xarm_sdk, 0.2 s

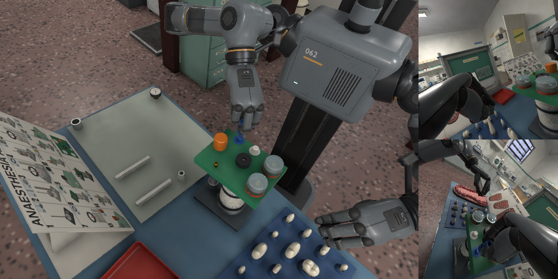R 447 -74 272, 2 2 -100, 67 74 2, 9, tips 16 32 124, 24 57 125, 6 59 124, -14 43 56. L 529 178 235, 23 -53 -82, -84 31 -44, 0, tips 15 -38 123, 24 -49 124, 6 -50 124, -13 -51 121. Base. Camera 849 101 723, -53 -35 -77, -62 78 7
right.set_servo_cartesian([447.0, -73.8, 271.8, 178.6, 0.1, 138.0])
right.set_gripper_position(81)
right.move_thumb(16.2, 32.3, 124.0)
right.move_index(24.4, 56.8, 125.2)
right.move_middle(5.6, 58.9, 123.9)
right.move_ring(-13.6, 43.1, 56.3)
left.set_servo_cartesian([529.5, 178.4, 235.4, -152.0, -21.8, -121.7])
left.set_gripper_position(0)
left.move_thumb(15.4, -38.3, 122.6)
left.move_index(23.6, -48.9, 124.3)
left.move_middle(5.6, -50.1, 124.0)
left.move_ring(-13.0, -51.5, 121.0)
base.move(0.0, 0.0, 0.0)

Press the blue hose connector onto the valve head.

right.set_servo_cartesian([447.2, -73.6, 262.7, 177.9, 0.0, 138.0])
right.set_gripper_position(0)
right.move_thumb(18.2, 43.3, 121.0)
right.move_index(23.4, 48.8, 122.2)
right.move_middle(5.6, 55.9, 122.9)
right.move_ring(-13.5, 43.2, 56.4)
left.set_servo_cartesian([529.5, 177.3, 235.6, -152.0, -21.8, -121.7])
left.move_thumb(15.8, -41.2, 122.4)
left.move_index(23.6, -51.7, 124.3)
left.move_middle(5.6, -49.9, 123.3)
left.move_ring(-13.5, -52.1, 121.1)
